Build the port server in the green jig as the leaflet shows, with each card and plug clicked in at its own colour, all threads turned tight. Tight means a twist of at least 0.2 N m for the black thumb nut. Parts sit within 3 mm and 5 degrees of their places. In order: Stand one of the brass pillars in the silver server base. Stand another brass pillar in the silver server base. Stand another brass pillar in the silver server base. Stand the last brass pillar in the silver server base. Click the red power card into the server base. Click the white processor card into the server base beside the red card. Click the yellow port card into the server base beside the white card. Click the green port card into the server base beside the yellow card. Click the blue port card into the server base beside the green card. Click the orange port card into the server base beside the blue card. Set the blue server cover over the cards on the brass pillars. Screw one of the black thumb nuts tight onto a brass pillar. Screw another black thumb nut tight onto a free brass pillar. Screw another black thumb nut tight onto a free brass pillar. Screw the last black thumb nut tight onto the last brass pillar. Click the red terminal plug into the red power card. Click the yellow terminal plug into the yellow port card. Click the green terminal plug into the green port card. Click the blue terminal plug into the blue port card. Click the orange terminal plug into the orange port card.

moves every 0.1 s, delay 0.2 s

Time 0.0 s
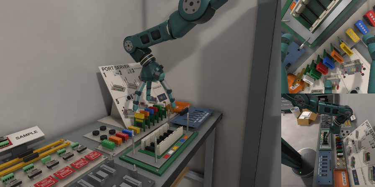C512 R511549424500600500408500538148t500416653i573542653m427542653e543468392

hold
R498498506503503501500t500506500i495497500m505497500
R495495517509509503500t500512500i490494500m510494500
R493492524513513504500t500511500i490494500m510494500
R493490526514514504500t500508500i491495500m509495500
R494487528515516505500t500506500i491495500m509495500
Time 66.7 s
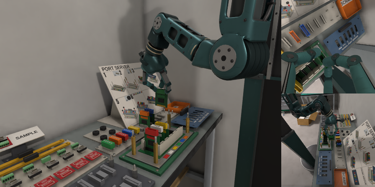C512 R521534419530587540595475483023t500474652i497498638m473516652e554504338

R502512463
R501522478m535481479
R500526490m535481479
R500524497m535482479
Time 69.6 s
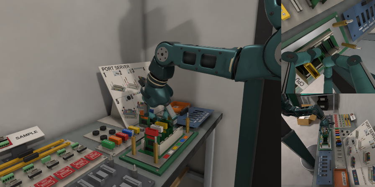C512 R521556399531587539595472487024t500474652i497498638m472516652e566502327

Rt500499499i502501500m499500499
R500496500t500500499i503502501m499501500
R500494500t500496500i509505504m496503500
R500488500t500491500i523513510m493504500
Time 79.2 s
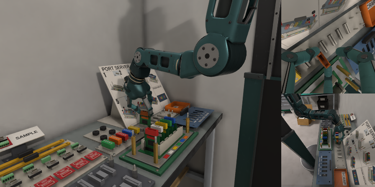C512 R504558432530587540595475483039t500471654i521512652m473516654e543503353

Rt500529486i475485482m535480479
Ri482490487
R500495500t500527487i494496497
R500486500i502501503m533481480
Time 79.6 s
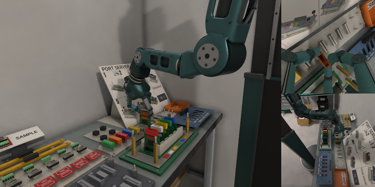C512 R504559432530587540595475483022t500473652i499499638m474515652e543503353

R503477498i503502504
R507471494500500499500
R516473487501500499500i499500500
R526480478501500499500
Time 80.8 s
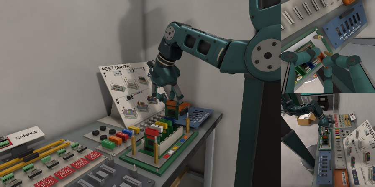C512 R530543410531585543595474483024t500473652i497498639m474515652e561502326

hold
R500500500
hold
R499502500499499499500
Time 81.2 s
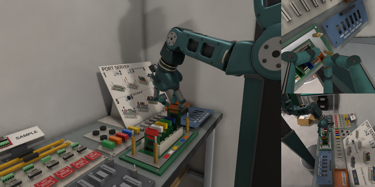C512 R530545410532584543595473482024t500473652i497498639m474515652e561502326

R498506500499498498500
R498509501
R499512501499499500500
R499513500499500500500
R500514499
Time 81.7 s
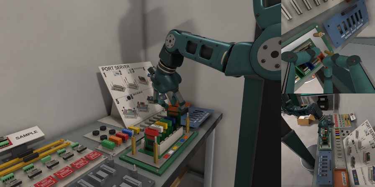C512 R530548411533584543594471484024t500473652i497498639m474515652e561502327

R501514499m534482480
R501514499t500526488m534482480
R501513500m534482480
R501512500m534482480
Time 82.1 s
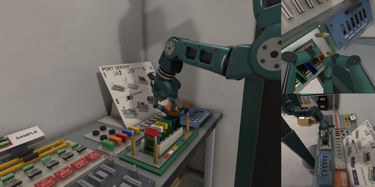C512 R530553410533584542594471484024t500473652i497498639m474515652e561502327

R501511499m534482480
R501510499m534482480
R501510499
hold
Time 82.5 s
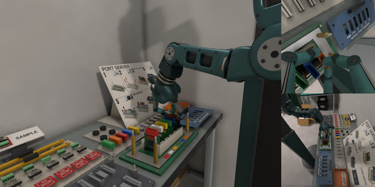C512 R530556411533584543595471484024t500473652i497498639m474515652e561502327

hold
R502502499
R502498499t500520491m526485487
R501497500t500507497m509495497
R501497500t500500499m499500500
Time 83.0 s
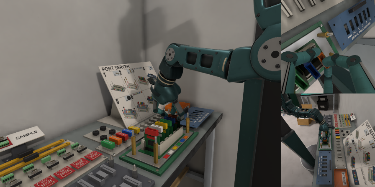C512 R530556411532585542595471484024t500473652i497498639m474515652e561502326

R501496499t500499500i501501500
Rt500499500i502501501m499500500
R500496499i503502501m499501500
R500494500t500497499i509505504m496503500
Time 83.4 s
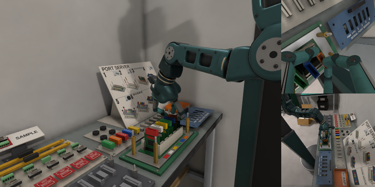C512 R530555411533584542594471484027t500469653i497499639m472516652e561502326

R501486501499501501500t500492500i524514510m492504500
R502480503498503503500t500499500i521512512m503498500
R505483511496506505500t500499500m508495500
R509491522494509508500m511494500
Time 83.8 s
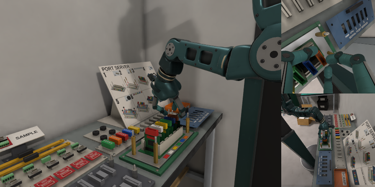C512 R530551411532585541595472483043t500464652i513507646m467519653e560502327

R515503535492512510500t500507498i494496498m506496497
R520513544492513510500t500502500i500500501m502499499
R522517548492513510500t500506501m501499501
R523517548492513511500t500502501i503502501
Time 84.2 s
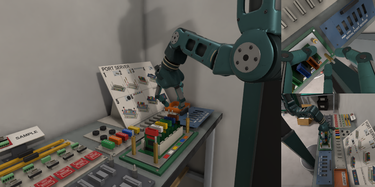C512 R535549422526592528594482471036t500468651i518511651m478513651e552504340

R523517548492513511500t500504500
R522517547492512511500t500504499i496498498m505497498
R521517546492512511500t500513495i484491492m516491492
R521516544493512510500t500501500i500500501m501500500
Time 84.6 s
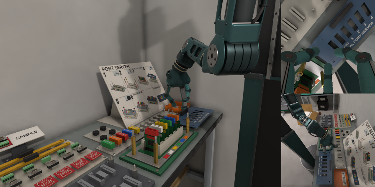C512 R545557442514598512589493455035t500472652i521512652m478512653e553501365

R516513534494509508500t500499502i506503503m494503503
R511509522496506505500m491505504
R506505509
R501502501500501501500i502501500
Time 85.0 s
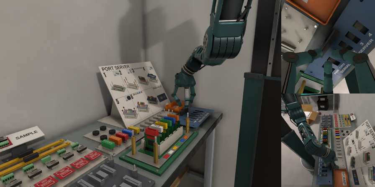C512 R553563459501600500581500442029t500475652i519511652m481511652e558491385

hold
hold
R500507500500500499500
R500514500500501499500
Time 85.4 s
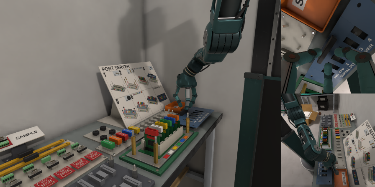C512 R554564460499600500580501440033t500475653i521512652m479512653e559491386

R499515500
R499513500t500504500i498499500m503498500
R499509499t500506500i496498500m505497500
Rt500506500i496498500
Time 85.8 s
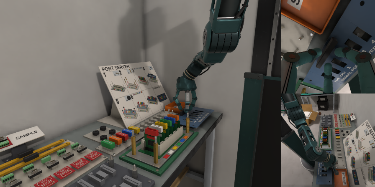C512 R554569460500600500580500440033t500476653i521512652m479512653e559490388

R500501500t500506500i496497500m505497500
Rt500506500i496497500m505497500
Rt500500499i496497500m505497500
Rt500499499i499500500m506497499
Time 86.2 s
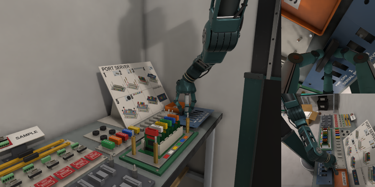C512 R554571460500600500580500440020t500483653i517510653m484509653e559489389

Rm507496499
Rt500508497i491495496m509495495
Rt500524487i473484481m526485480
Rt500536476i462478465m537478463
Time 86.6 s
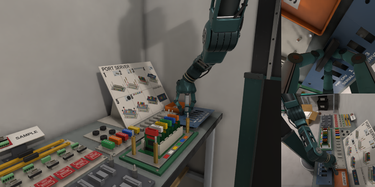C512 R554571460500600500580500440017t500481653i515509653m488507653e559489389

Rt500540470i464479464m537478460
R500499500t500541468i468481467m534480464
Rt500540471i469481468m533480465
Ri469481468m533479465
Ri470480468m532479465
Rt500540470i470480468m532479465
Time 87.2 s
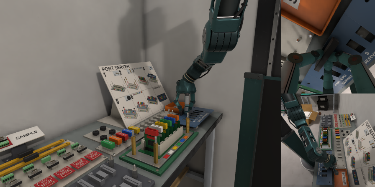C512 R554571460500600500580500440005t500481653i506503648m494503649e559489389

Ri470480469m532478466
Ri470479469m531478466
Ri471479469m531478466
R500499500i471479469m531477466
Ri471478469m530477466
R500499500t500541469i471478469m530477466
Ri472478469m530477467
Ri472478470m530477467
R500495500i472478470m529476467
R501487500i472478471m529476468
R501483500i473478471m529476468
R500482499500500499500t500541468i473477470m529476468
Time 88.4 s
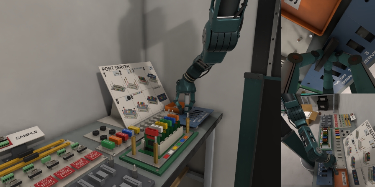C512 R554570460500600500580500440004t500481652i506503648m494503649e559490388

R500486499i473477471m528476468
Ri474477471m528476469
Ri474477471m528476469
Ri474477472m527475469
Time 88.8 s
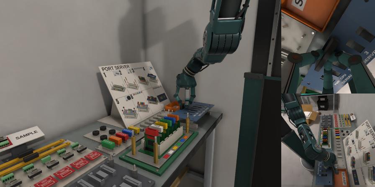C512 R554563460501600500580500440004t500481652i506503648m494503649e558491386

Ri474477472m527475470
Ri475477472m527475470
R500497500i475477473m526475471
R499488499t500542468i475477473m526475471
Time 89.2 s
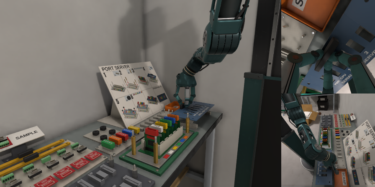C512 R554563460501600500580500440004t500482652i506503648m494503649e558491386

R498479497t500542467i476476473m526475471
R495472492i476476473m525475471
R491468487i476476474m525474472
R485473479499500499500i477476474m525474472
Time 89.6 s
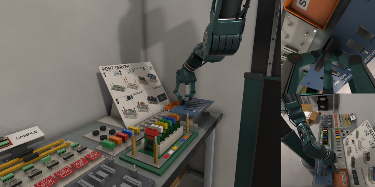C512 R553555459501600500580500440004t500482652i506503648m494503649e558493383

R480480472i477476474m524474472
R475489465i477476474m524474472
R472497460i478476475m524474473
R470501456t500542466i478476475m523474473
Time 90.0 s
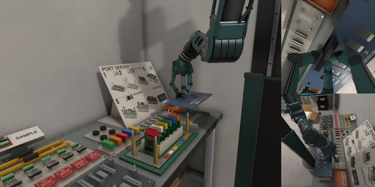C512 R544547447501600500580499440004t500482652i506503648m494503649e554498371

R469501455499500499500i478475475m523474473
R469501455i478475475m523474473
R469502456i479475475m523474473
R469502456499499500500i479475476m523474474
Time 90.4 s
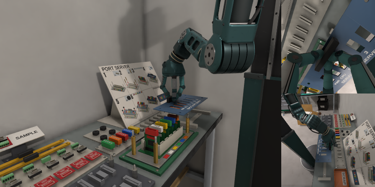C512 R530547428502600499580498440004t500482652i506503648m494503649e551503354

R469502456i479475476m523474474
R470502457499500500500i479474476m523474474
R472502460i479474476m523474474
R478501469499500500500t500542466i480474476m523474474
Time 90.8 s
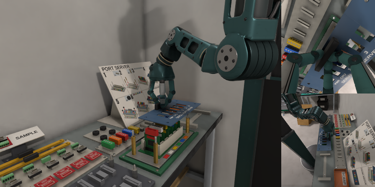C512 R516548409503600499580497440004t500482652i506503648m494503649e553504339

R485500479i480474476m523474474
R493500490i480474476m523474474
R498500497i480474476m523474474
Ri480474476m523474474
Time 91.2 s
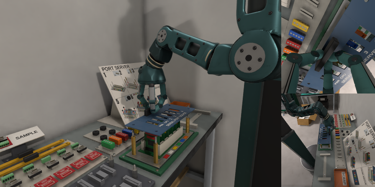C512 R509549399503600498580497440004t500482652i506503648m494503649e556503335

Ri480474476m523474474
Ri480474476m523474474
Rt500542465i480474476m523474474
Ri480474476m523474474
R500500500i480474477m522474475
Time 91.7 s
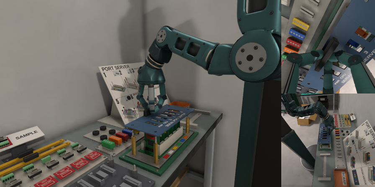C512 R509549399503600498580497440004t500482652i506503648m494503649e556503335

Ri480474477m522474475
Ri480474477m522474475
Ri480474477m522474475
Ri480474477m522474475
R500502500499500499500i480474477m522474475
R500507500499500497500i480474477m522474475
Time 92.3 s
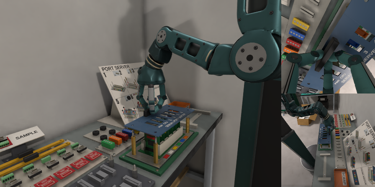C512 R509549399503600498580497440004t500482651i506503648m494503649e556503335

R500510500499500497500i480474477m522474475
R500511500i480474477m522474475
R500508500i480474477m522474475
R500504499t500539473i466481463m535480460
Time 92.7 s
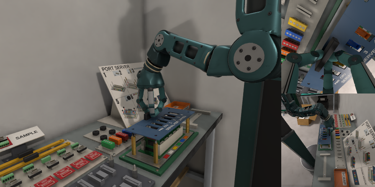C512 R509553399505600497580494440004t500482651i506503648m494503649e556504336

hold
hold
hold
R500505500
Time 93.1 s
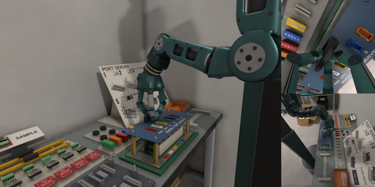C512 R509554399505600497580494440004t500481652i506503648m495503649e556504336

R500510500
R500508500
hold
Ri467481465m535480462
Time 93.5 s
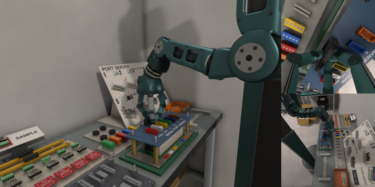C512 R509557399505600497580494440004t500481652i506503648m495503649e556503335

hold
R500501500t500532481i473484475m528483473
Rt500512495i490494493m511494493
Rt500499500i501500500m499500500
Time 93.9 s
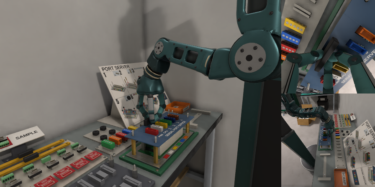C512 R509557399505600497580494440004t500481652i506503648m495503649e556503335

Rt500499500
R500501500t500499500i501501500m499501500
Rt500499500i501501500m499501500
R500500500t500495499i507504500m493504500
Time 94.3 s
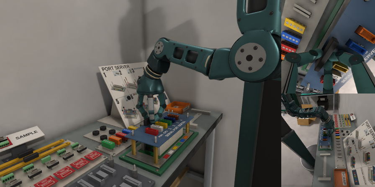C512 R509557399505600497580494440009t500478653i508504649m493504650e556504335

Rt500493499i513507502m487508501
Ri513507503m486508502
Rt500499501i508504503m492505502
Rt500503501
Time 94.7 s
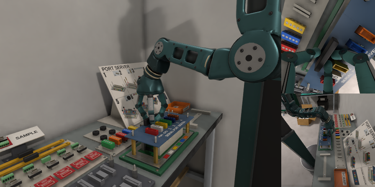C512 R509557399506600496580493440030t500472652i518510650m482511651e556504335

Rt500504501
Ri503501502m500500501
Rt500501500
Ri503502502
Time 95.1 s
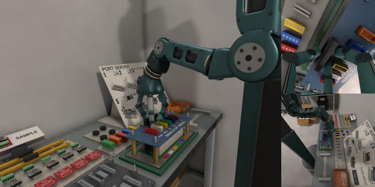C512 R509557399506600497580493440032t500475653i520512652m478512653e556504336

hold
R501499500i504502501
R501498500
R500496500
R500487499
R499478500500499500500t500499500i504502501m499501500
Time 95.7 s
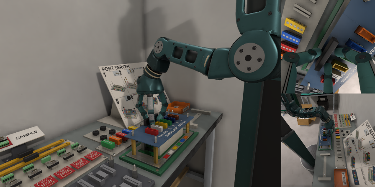C512 R509556399506600496580493440033t500475653i522513653m479512653e556504336

R491478501500498501500i501501500
R480485502500497501500t500499500i499500499
R466498504501496501500
R454510505501496501500
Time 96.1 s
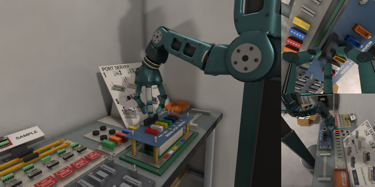C512 R505548400505600497582494443036t500474653i524514653m478513653e554504339

R448515505500496502500
R447516505501496502500
R447516505501496502500
R449516505501496502500
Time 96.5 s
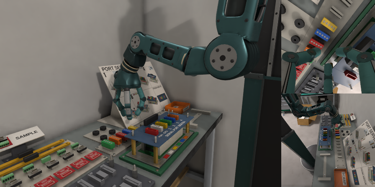C512 R483554402504600498585496448036t500474653i523513652m477513653e544503349

R457518504501496503500
R468520503501496502500
R483521502501497502500
R495520501
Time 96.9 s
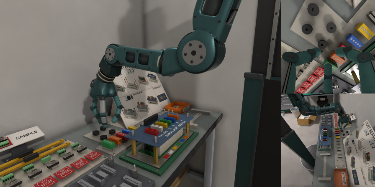C512 R465562404502600499588498453036t500474653i523513652m477513653e532500357

R501513500
hold
hold
hold
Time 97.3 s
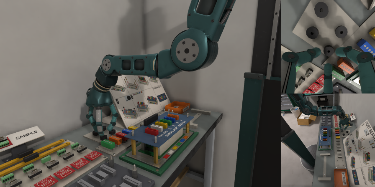C512 R463567405500600500589500454036t500474653i523513652m477513653e531500357

R499507501500499500500
R498514502
R498516502
R500514501t500504500i498499500m503498500
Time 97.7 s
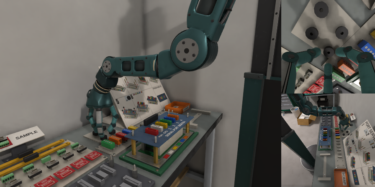C512 R463570405501600500589499455036t500474653i523513652m477513653e530499358

R500508500500500501500t500506500i496498500m505497500
R500503500t500506500i496498500
R500501500t500505500i496498500m505497500
Ri496498500
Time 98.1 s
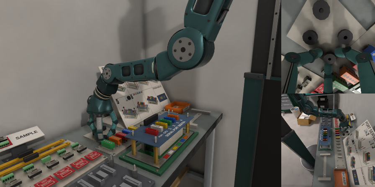C512 R463574405500600500589500455027t500479653i520512652m481511653e529499359

Ri498499500m501500500
Rt500505498i494497497m506496497
R500499500t500509495i488493493m512493493
R500491500t500511494i485491492m516491491
R500480500500499500500t500511495i485491492
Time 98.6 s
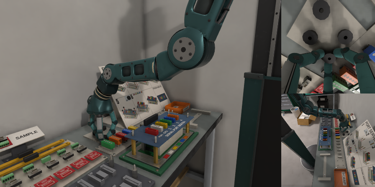C512 R463574405500600500589500455021t500483652i518510652m483510653e529499359

R502469500500497500500i484491492m515491492
R506462500500495500500t500510495
R513462501500495500500
R521466502499495500500
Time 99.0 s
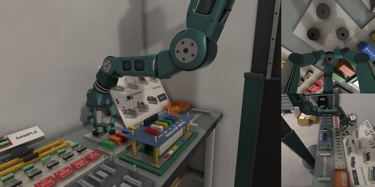C512 R463564405500600500591501458020t500484652i518510652m484509652e532500357

R531475503499494499500
R539483504500494499500
R547491505500494499500
R552496505500494500500
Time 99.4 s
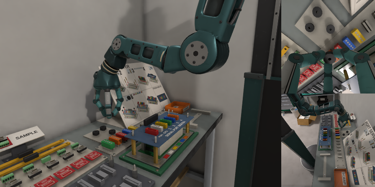C512 R474551406500600500594500466020t500484651i518510652m484509652e540502354

R554498505500494500500
R555499505500495499500
R554499506500495499500
R554499506500494499500
